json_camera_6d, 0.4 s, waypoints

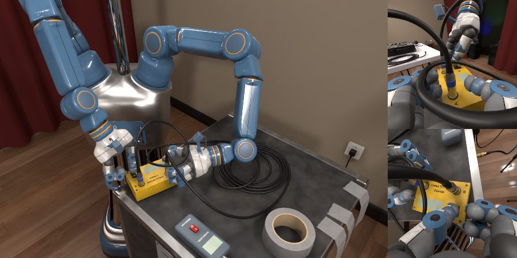R -173 107 800, 53 78 33, -74 62 -27, 6, tips 0 -1 115, 15 28 95, -15 28 95. L -70 103 813, -97 19 -15, -23 -57 78, 35, tips 0 29 108, 15 -30 109, -15 -28 109. Camera 656, 0 -79 -62
{"right": {"position": [-0.173, 0.107, 0.800], "rotation": [0.414, 0.106, -0.904, -0.741, 0.616, -0.268], "gripper": 0.006, "thumb": [0.000, -0.001, 0.115], "index": [0.015, 0.028, 0.095], "middle": [-0.015, 0.028, 0.095]}, "left": {"position": [-0.070, 0.103, 0.813], "rotation": [-0.065, -0.796, -0.602, -0.232, -0.574, 0.785], "gripper": 0.035, "thumb": [0.000, 0.029, 0.108], "index": [0.015, -0.030, 0.109], "middle": [-0.015, -0.028, 0.109]}}

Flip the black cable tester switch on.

{"right": {"position": [-0.171, 0.115, 0.807], "rotation": [0.414, 0.106, -0.904, -0.741, 0.616, -0.267], "gripper": 0.006, "thumb": [0.000, -0.001, 0.115], "index": [0.015, 0.027, 0.096], "middle": [-0.015, 0.027, 0.096]}, "left": {"position": [-0.071, 0.103, 0.813], "rotation": [-0.064, -0.796, -0.602, -0.232, -0.575, 0.784], "gripper": 0.036, "thumb": [0.000, 0.029, 0.107], "index": [0.016, -0.030, 0.109], "middle": [-0.015, -0.028, 0.109]}}
